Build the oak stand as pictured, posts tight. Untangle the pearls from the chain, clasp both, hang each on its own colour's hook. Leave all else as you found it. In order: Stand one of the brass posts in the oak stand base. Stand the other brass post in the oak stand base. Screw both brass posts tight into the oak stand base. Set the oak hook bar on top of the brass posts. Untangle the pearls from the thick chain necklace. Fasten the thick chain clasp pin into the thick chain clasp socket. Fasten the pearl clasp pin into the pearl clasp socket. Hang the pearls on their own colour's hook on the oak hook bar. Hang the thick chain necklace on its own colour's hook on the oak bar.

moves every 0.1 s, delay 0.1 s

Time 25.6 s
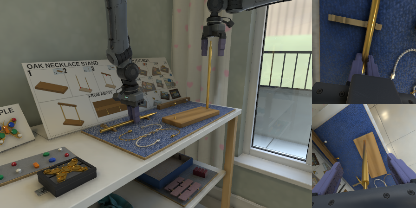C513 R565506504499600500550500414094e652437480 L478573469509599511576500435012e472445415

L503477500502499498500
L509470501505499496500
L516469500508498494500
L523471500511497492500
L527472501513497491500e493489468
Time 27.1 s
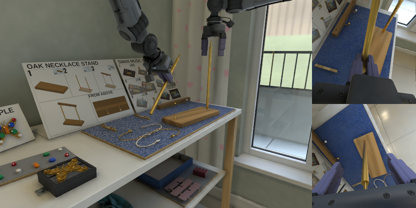C513 R565506504499600500550500414094e652437480 L515528470542561567585500447012e467432372

L508487499514502490500
L506490497514503490500
L505491497514503490500
L504491497514503490500
L504490497514503490500
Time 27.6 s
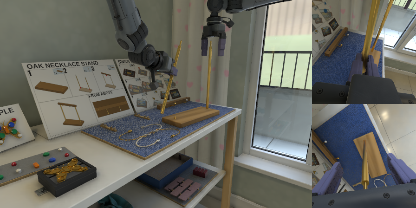C513 R565506504499600500550500414094e652437480 L519521469555532578582499443012e470433371

L504490497514503490500
L504490497514503490500
L504490497514504490500
L503491496513504490500
L502496496511503492500
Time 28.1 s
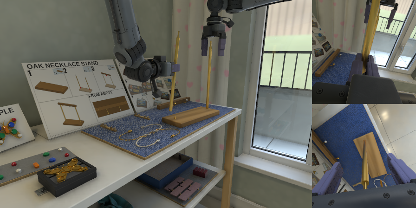C513 R565506504499600500550500414094e652437481 L521516467563499578578499437012e473439377

L502501497509502494500
L502508499505501496500
L501513500
L500512500
L500509500
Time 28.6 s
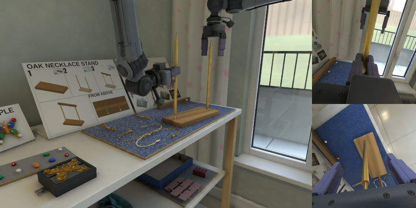C513 R565506504499600500550500414094e652437481 L522519466564486576576500435012e478445386

hold
L500501500
hold
L500500500501500500500
hold
hold
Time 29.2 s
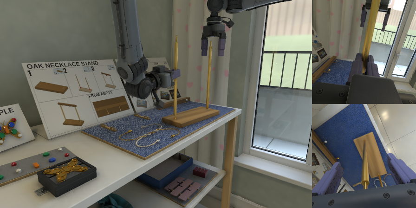C513 R565506504499600500550500414094e652437480 L522521466564486576576500435012e479446388

L500501500
L500502501
L500502502
L500502501
L500504500
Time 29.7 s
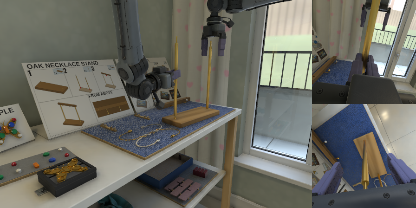C513 R565506504499600500550500414094e652437480 L522521466564485575576500435012e480446389

L500505500
L500505501
L500504500
L500502500
hold
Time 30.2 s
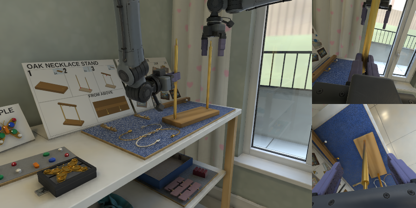C513 R565506504499600500550500414094e652437480 L522524466564485575576500435012e481448392

hold
hold
L500500500500500500528
hold
hold
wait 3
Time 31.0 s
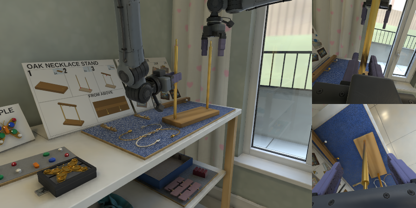C513 R565506504499600500550500414094e652437480 L522524466564485575576500435031e482448392

hold
hold
R499500499500500500460 L501499500499501501500
R497500498500500500460 L502497500498503502500
R495500497500500500460 L502494500498506505500
R495500497500500499500 L502491501497510507500
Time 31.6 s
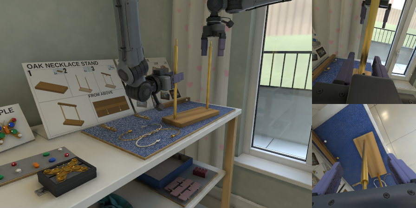C513 R565506504499600500550500414094e652438481 L522523466566487574575500434040e480447391

R496500498500500499460 L503489501495512508500
R497500499500500500473 L504489500495513510500
L505488498495513510500
R500500500 L504488499495514510500
L504488499494514510500
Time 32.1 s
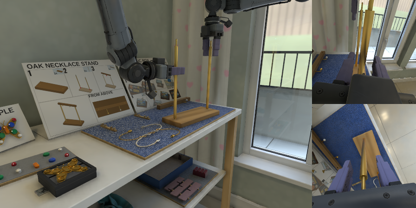C513 R563506503500600500550500414050e651439484 L524518466581505559558506419040e464437391

L503488500495514510500
L503488499495514509500e477480516
L503487499495513509500
L502488499495513510500
L503488498494514510500
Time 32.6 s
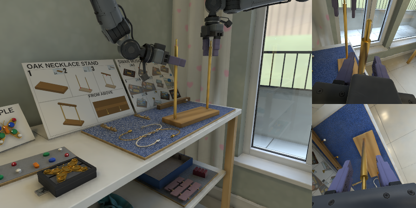C513 R563506503500600500550500414050e651439484 L526511466590526534534506406040e450426398

L502488500495513510500
L501490499496512511500
L500492498496510512500
L499496499497508514500
L499500499499506515500
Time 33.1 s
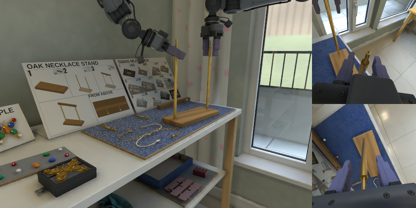C513 R563506503500600500550500414050e651439484 L527505465587548510511501401040e444419407

L499501500500504516500
L498502500500503517500
L497502500500502517500
L497502500500502517500
L497502499500503518500e498495516
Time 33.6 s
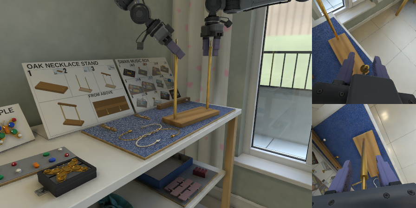C513 R563506503500600500550500414050e651439484 L526506465569573504503502400040e441415411

L496502499500503518500
L496501501500503517500
L496501500500503517500
L496501500500503517500
L496500499500503517500
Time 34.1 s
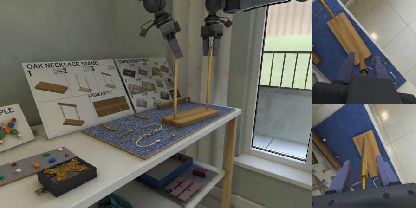C513 R563506503500600500550500414050e651439484 L523506464538593501496503400040e442414424

L496500500500503517500
L496500500500503517500
L496500500500502517500
L497500500500502514500e517501536
L498499500500502509500
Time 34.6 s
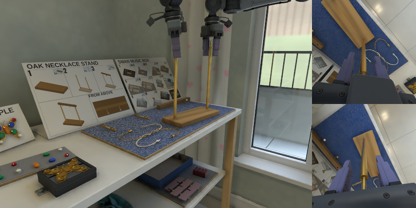C513 R563506503500600500550500414050e651439484 L521506464509600500491501400040e448416438

R500500500500490500476 L498499500499490506486e509500517
R500500499500472500500 L499500500499470502500e504496512
R500500500500460500500 L500501500500458500500e501497505
R499500500500457500500 L499500499500454500500
R500500500500457500500 L501500499500454500500e501500500
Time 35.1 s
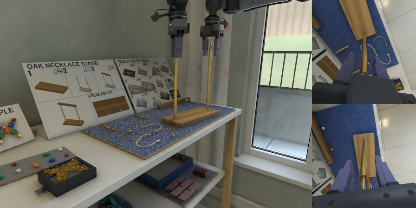C513 R563506503500600500578500438038e650439482 L520506464500600500527500404038e452414447

R501500500500456500500 L500500500500454500500
R500500501500456500500 L500500502500453500500e500497503
R500500500500457500500 L500500499500453500500e500497504
R500500500500457500500 L500500500500465500500
R500500499500456500500 L500500499500484500500
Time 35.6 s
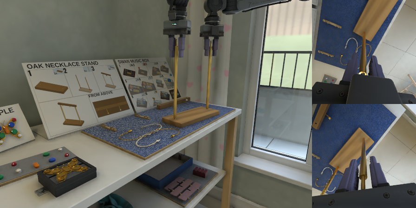C513 R563506503500600500598500517026e647440477 L520506464500600500592501461026e452414447

R500500500500467500500 L500500500500496500500
R500500501500485500500
hold
hold
R499500500 L499500499
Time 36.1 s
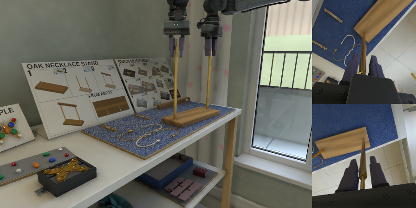C513 R563506503500600500579500561026e645441474 L521506464500600500597500475026e452415446

R498500500500500500474 L498500499500500500474
hold
R499500500
hold
hold
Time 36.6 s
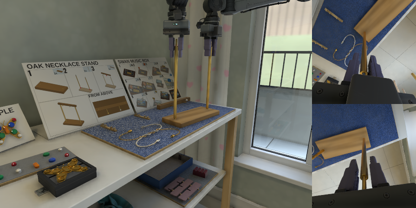C513 R563506503500600500579500561026e644441474 L520506464500600500597500475015e452415446

hold
hold
hold
R500500500500504500500 L500500500500504500500
R500500500500523500500 L500500500500523500500
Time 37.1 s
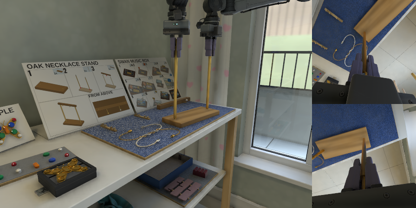C513 R563506503500600500580500561012e644441474 L520506464500600500597500475012e452415446

R500500500500543500500 L500500500500543500500e500489512
R500500500500551500500 L500500500500551500500
R500500499500552500500 L500500500500552500500
R500500499500553500500 L500500500500553500500e502485516
R500500500500553500500 L500500500500553500500
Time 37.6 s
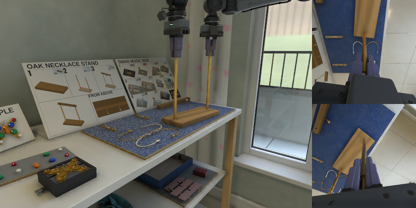C513 R563506503500600500600500490012e648440478 L520506464500600500554500416012e452410451

R500500500500552500500 L501500500500553500500
R500500500500552500500 L501500499500553500500
R500500500500552500500 L500500499500553500500e503491510
R500500499500552500500 L500500500500553500500e503494507
R500500499500553500500 L500500500500553500500e502499502
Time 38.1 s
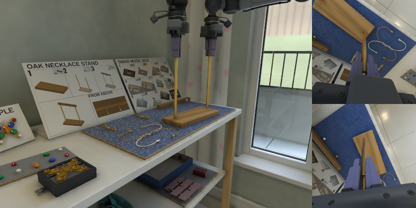C513 R563506503500600500544500410012e651439484 L520506464500600500456500410012e453403458

R500500500500553500500 L500500500500552500500e501500501
R500500500500552500500 L499500500500552500500e499503497
R500500501500551500500 L499500500500553500500
R500500500500552500500 L499500499500553500500e500500499
R500500500500553500500e495503516 L500500499500553500500e501500500
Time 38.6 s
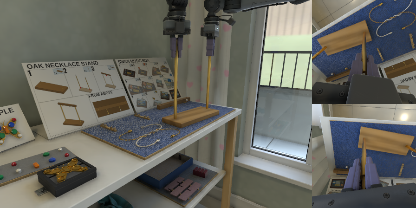C513 R563506503500600500446500416012e651440492 L520506464500600500401500489012e454402459

R500500500500553500500 L500500499500553500500e500501499
R500500500499553500500 L499500500500553500500e500498502
R500500500499553500500 L499500500500553500500e499499500
R500500500500552500500 L499500499500553500500e499500499
R500500500500553500500 L499500499500553500500e499501498
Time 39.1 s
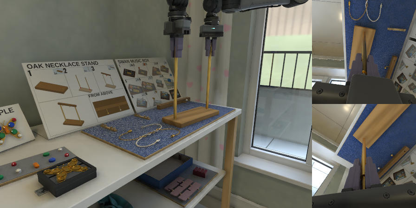C513 R562506503500600500400500502012e648442500 L520506464500600500439500579012e454403459

R500500500500553500500 L499500499500553500500e500499500
R500500500500553500500 L499500499500553500500e500500499
R500500500500553500500 L499500499500553500500
R500500500500553500500 L499500499500553500500
R500500501500549500500e497501502 L499500500500550500500
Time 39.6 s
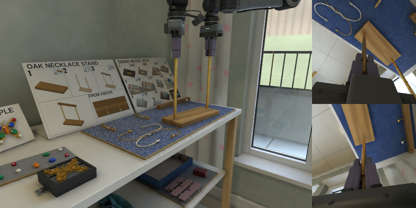C513 R562506503500600500449500586012e643444508 L520506464500600500535500594012e454402460

R500500501500530500500 L499500500500531500500
R501500500500510500500
hold
R500500500500500500500
hold
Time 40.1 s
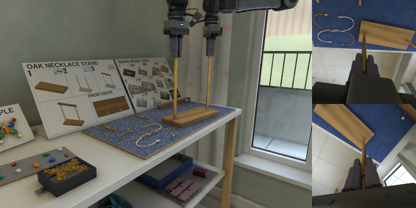C513 R563506503500600500494500600012e642444509 L520506464500600500575500567012e456397464

hold
R500500500500500500512 L500500499500500500512
hold
hold
hold
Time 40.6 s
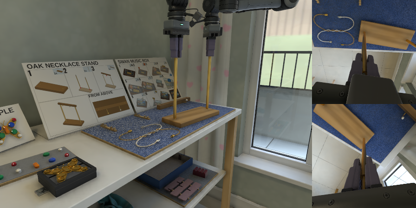C513 R563506503500600500494500600017e642444508 L520506464500600500575500566012e456397464

hold
hold
R500500500500496500500 L500500501500496500500
R500500500500477500500 L500500501500477500500
R500500500500457500500 L500500500500457500500
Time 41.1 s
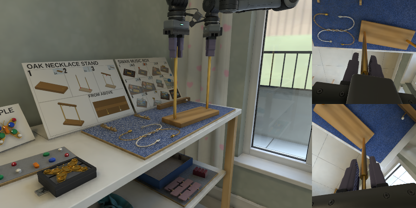C513 R563506503500600500492500600024e643444509 L520506464500600500573500568024e456398464

R500500499500449500500 L501500500500449500500
R500500499500448500500 L500500500500448500500
R500500500500447500500 L500500500500447500500
R500500500500447500500 L500500500500447500500
R500500500500447500500 L501500500500447500500
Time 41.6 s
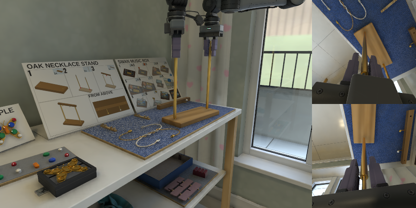C513 R562506503500600500415500552024e647442502 L520506464500600500489500599024e453405456

R500500500500448500500 L500500500500447501500
R500500499500448500500 L500500500500447501500
R500499500500447500500 L500500500500447500500
R500499500499447500500 L500500500500448500500
R500500500499448500500 L500500500500448500500e500505495
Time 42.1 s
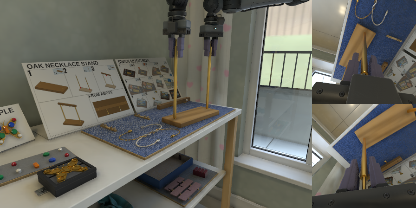C513 R562506503500600501411500455024e650440496 L520506464500600500409500542024e452414447

R500501500500448500500 L500500500500447500500e500500500
R500500501501447500500 L500500501500447501500e499498503
R500500500500447500500 L500500500500447501500e501500501
R500500500500448500500 L500500500500447500500e500502498
R500500499500448500500 L500500499500447500500e499500500
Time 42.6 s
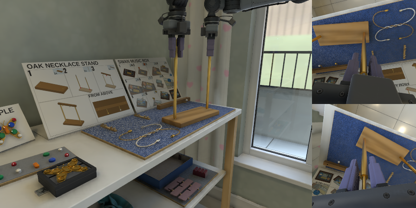C513 R563506503500600500492500400024e651439488 L520506464500600500416500445024e452415446

R500500500500448500500 L500500500500448500500e500499501
R500500500500448500500 L500500501500448500500e500498502
R500500500500447500500 L500500500500447500500e501502498
R500500500500447500500 L500500500500447500500e501499501
R500500500500448500500 L500501499500447500500e501501500
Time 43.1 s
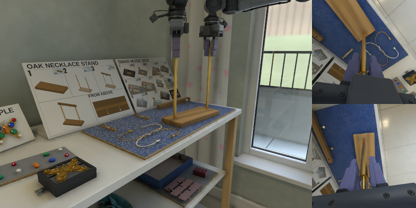C513 R562506503500600500580500441024e649440481 L520506464500600500503500400024e452415446

R500500500500448500500 L500500501500447500500e501501500
R500500500500447500500 L500500500500447500500e501500500
R500500501500448500500 L500500500500447500500e500498502
R500500500500452500500 L500500500500451500500e500499502
R500500499500470500500 L500499500500470500500
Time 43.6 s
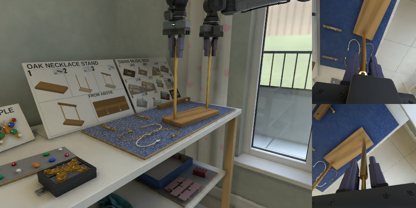C513 R563506503500600500593500537024e645441475 L520507464500600500587500450024e452415446

R500500500500490500500 L500500500500490500500
R500500501500499500500
R500500500500500500476 L500500500500500500476
hold
hold
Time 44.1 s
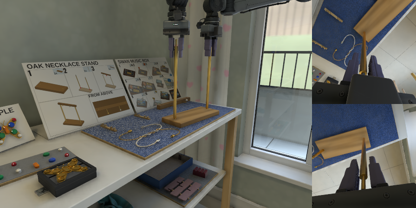C513 R563506503500600500579500561024e643442473 L520506464500600500597500475024e452415446

hold
hold
hold
hold
hold
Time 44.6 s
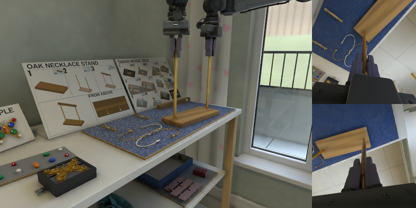C513 R563506503500600500579500561012e643442473 L520506464500600500597500475012e452415446

R500500500500504500500 L500500500500504500500
R500500500500523500500 L500500500500523500500
R500500500500543500500 L501500500500543500500e501489512
R500500501500551500500 L501500500500551500500
R500500501500552500500 L500500500500552500500
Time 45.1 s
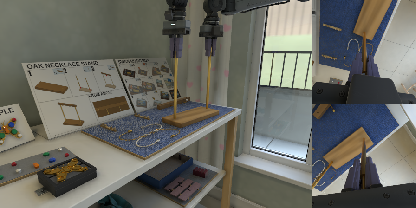C513 R563506503500600500598500520012e645441475 L520506464500600500576500436012e452413448

R500500500500552500500 L500500500500553500500e502485517
R500500500500553500500 L500500501500553500500
R500500500500553500500 L500500500500552500500
R500500500500553500500 L500500500500553500500
R500500500500553500500 L500500500500553500500e503493508
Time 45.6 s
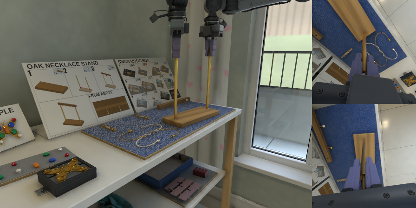C513 R562506503500600500569500428012e649440482 L520506464500600500486500401012e453405456

R500500500500552501500 L499500500500553500500
R500500500500552500500 L500500500500553500500e502500501
R500500500500553500500 L500500500500553500500e500503497
R500500499500553500500 L499500499500552500500e499502497
R500500500500553500500 L499500500500553500500e501499501
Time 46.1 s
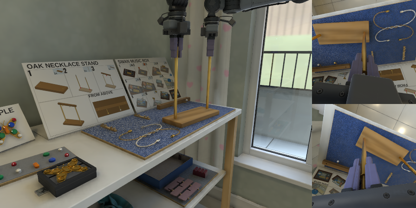C513 R562506503500600500474500403012e651440488 L520507464500600500408500460012e454403459

R500500500500553500500 L499500499500553500500e500500500
R500500501500552500500 L499500499500553500500e501499501
R500500500500552500500 L499500499500553500500e500499500
R500500500500553500500 L499500500500553500500e499502497
R500500499500553500500 L499500499500553500500e500501499
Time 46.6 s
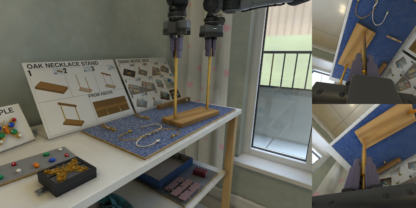C513 R563506503500600500404500472012e650441494 L520507464500600500418500557012e454403459

R500500499500553500500 L499500499500553500500e500500500
R500500500500553500500 L499500500500553500500e501498501
R499500500500553500500e491504513 L499500500500553500500e500499500
R499500500500553500500 L499500500500553500500e500498501
R499500501500552500500 L499500500500553500500
